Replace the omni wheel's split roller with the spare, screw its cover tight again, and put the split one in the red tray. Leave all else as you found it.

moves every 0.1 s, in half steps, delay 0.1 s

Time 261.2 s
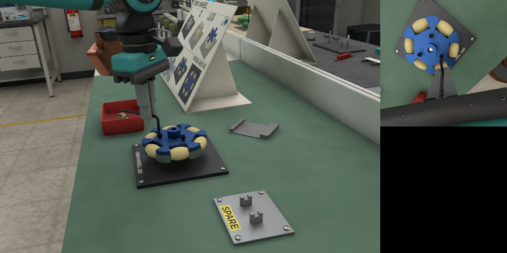C523 R479562405501600500458500409004

R498502492501466502500
R499506496500490500500
R500508498500506500500
hold
R498502500
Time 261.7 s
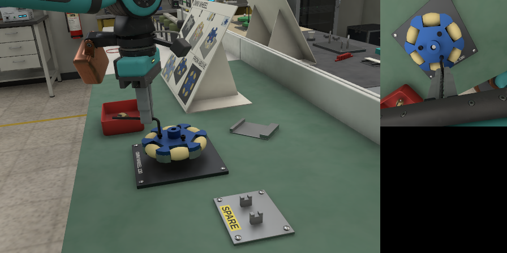C523 R479564404501600500482500402004

hold
hold
R501500506500544502500
R505498513500590502500
R509498518500622500500
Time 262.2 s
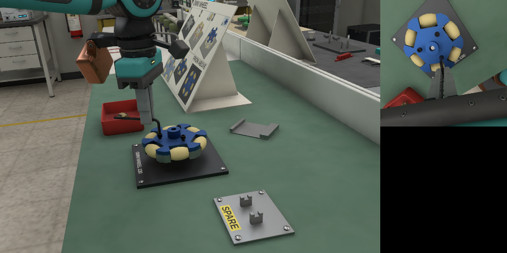C523 R479564404501600500475500403004

R513498518500630500500
R518498515502632499500
R520498511501636499500
R522498507501638498500
R523498500501638498500
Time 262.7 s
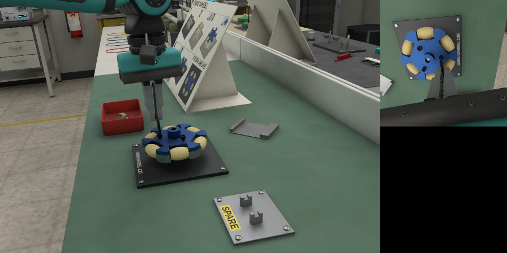C523 R483564408499600499403499476004

R523498495500636498500
R523498490500638498500
R521498486499638498500
R517498482499638498500
R512498477500638500500
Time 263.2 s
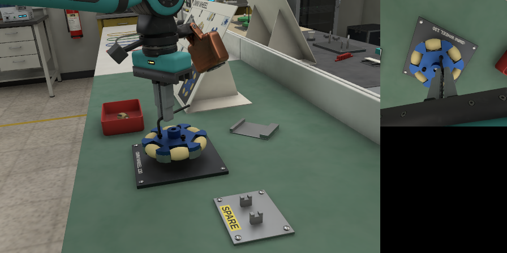C523 R488564406499600500431499573004

R507498475500638500500
R501498474498638499500
R496498472498636500500
R491498474498636500500
R485498476498636500500
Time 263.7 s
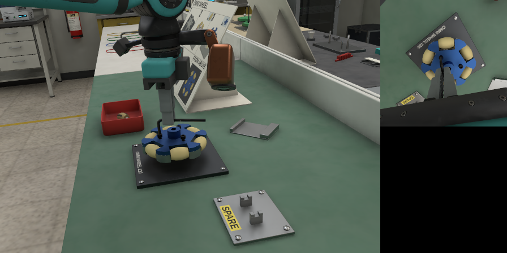C523 R489564401500600501529499596004

R483500479499634503500
R480500485499632503500
R477500489500632503500
R474498493499632502500
R474498496499632502500
